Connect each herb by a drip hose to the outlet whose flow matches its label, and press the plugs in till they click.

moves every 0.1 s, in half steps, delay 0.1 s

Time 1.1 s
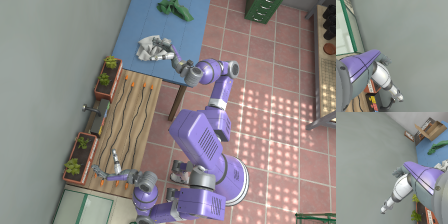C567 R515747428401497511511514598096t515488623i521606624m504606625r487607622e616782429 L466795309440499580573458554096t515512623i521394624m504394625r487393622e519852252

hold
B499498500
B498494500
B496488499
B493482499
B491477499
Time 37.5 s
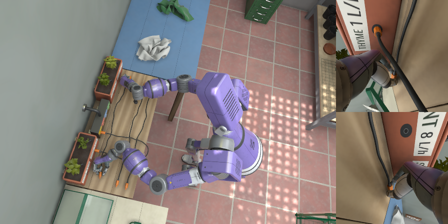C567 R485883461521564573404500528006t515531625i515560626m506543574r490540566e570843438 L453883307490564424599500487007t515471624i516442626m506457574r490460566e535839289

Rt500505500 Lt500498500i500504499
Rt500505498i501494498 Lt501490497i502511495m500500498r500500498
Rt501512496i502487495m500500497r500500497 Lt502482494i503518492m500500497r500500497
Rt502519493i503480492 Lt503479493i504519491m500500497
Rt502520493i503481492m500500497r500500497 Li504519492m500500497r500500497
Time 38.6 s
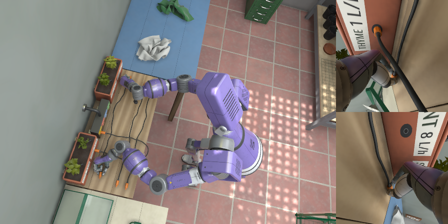C567 R485883461521564573404500528003t515533624i516557626m507544568r490540560e570843438 L453883307490564424599500487004t515470624i516445625m506456567r490460559e535839289

R511464494 L513462500m500500497r500499498
R532442488500498500500t503520493m500500497r500501498 L533442498500504500500
R553434481500492500500 L555434493500508500500
R577436479500488500500e560494559 L579438487500512500500m500499498r500499499
R593448476502484499500m500501498r500501499e571492562 L595448484500514500500
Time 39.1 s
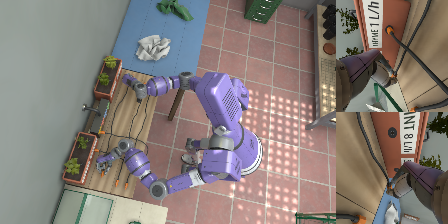C567 R492870458518565574403499524003t515533624i516557626m507544564r490542557e578842448 L461870307486564425598500482004t515469624i516445625m506456564r490459557e537836276

R600454474502482499500e576490559 L601454481500516500500
R600456474499482498500e574486554 L603456482499518498500
R589460471499478498500e568480548 L598456493499522498500
R573466471501472497500 L591462510499528498500
R540480472501466497500 L562476540499532498500
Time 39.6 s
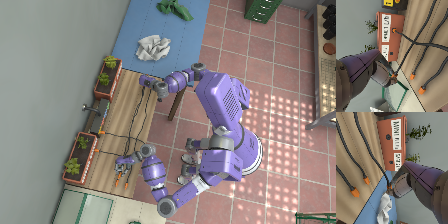C567 R516859451504564577400499505003t515533624i516557626m507545563r490543556e597838462 L486858304472564429593501464004t515469624i516445625m506455563r490458556e547832258

R509492475499464498500 L531490567499536498500e493500508
R485502476499462498500 L504502588499538498500e479506529
R475506479500462500500 L490510593500538500500e478510536
R470508477500462500500 L487512595500538500500e480512540
R465508480498462501500 L489510594502538499500e481510537
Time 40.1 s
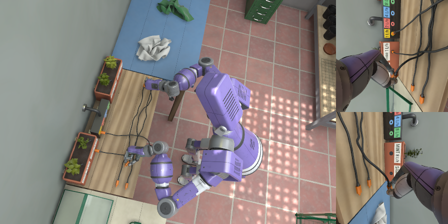C567 R515857445479564574404500472003t515533624i516557626m507545563r490543556e604833466 L490858324451564441577500436004t515469624i516445625m506455563r490458556e543834265

R461510482498460501500 L487510595502538499500e481508537
R459512483500460500500 L488512597502540499500e481506537
R459510483500462500500 L486510593500538500500e481502537
R458510481498462501500 L484512594500540500500
R457510482498460501500 L480512594503540501500
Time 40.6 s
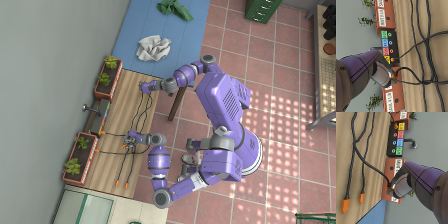C567 R504860439455564562419501441003t515533624i516557626m507545562r490543556e604829468 L486860350434564461550499414004t514469624i516445625m506455563r490458556e538835275

R455512483500460500500 L477512594503540501500t505480493r500499500
R450512483500460500500 L474512593502540499500
R449512481499462498500 L470510593502538499500
R448512482497460499500 L466512595500538500500e474480550
R446512483498460501500 L466512595500540500500
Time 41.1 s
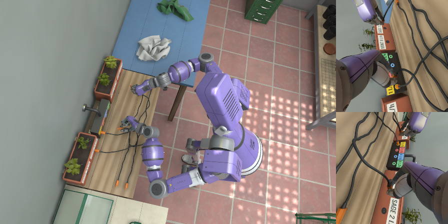C567 R490863434437565543445501417003t515533624i516557626m507545562r490543556e598825468 L478863376425564486518500402004t514469624i516445625m506455563r490457556e532833287

R445512486500462500500 L465512593502540499500
R445510486500464500500 L466512590502538499500
R449508489500466500500e450502479 L470510579502534499500
R460506489498472501500 L475508563502528499500t505480493i503518493
R479504491498482501500 L484504538503516501500
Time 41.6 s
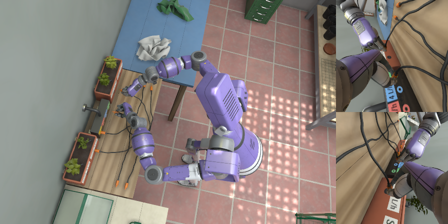C567 R476866430426565520474500403003t515533624i516557626m507545562r490543556e585823464 L470866399425565511485499401004t514469624i516445625m506455563r490457556e526826302

R490500494 L493500517
L501500502500502500500
Lt504486496i502513495
Lt503491498i501508497
hold
